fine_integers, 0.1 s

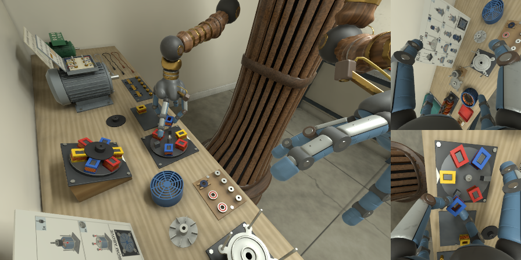R 515 -98 81, 12 9 -99, 64 -77 1, 26, tips 0 -23 179, 129 0 170, 0 23 179, -130 0 170. L 634 455 355, 61 -17 -78, -50 -84 -20, 195, tips 0 110 179, 110 0 179, 0 -110 179, -110 0 179. Base. Camera 877 418 590, -53 -52 -67, -75 66 8
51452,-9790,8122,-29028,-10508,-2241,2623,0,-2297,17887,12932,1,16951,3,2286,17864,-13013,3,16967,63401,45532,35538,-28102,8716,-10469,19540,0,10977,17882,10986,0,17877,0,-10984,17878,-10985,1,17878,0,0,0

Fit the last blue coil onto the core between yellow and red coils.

52239,-8080,7908,-27790,-12980,-2225,1161,0,-1178,17289,12129,1,17457,1,707,17027,-12230,2,17456,63403,45538,35527,-28110,8720,-10467,19540,0,10979,17881,10987,0,17877,0,-10987,17877,-10987,1,17877,20,17,2
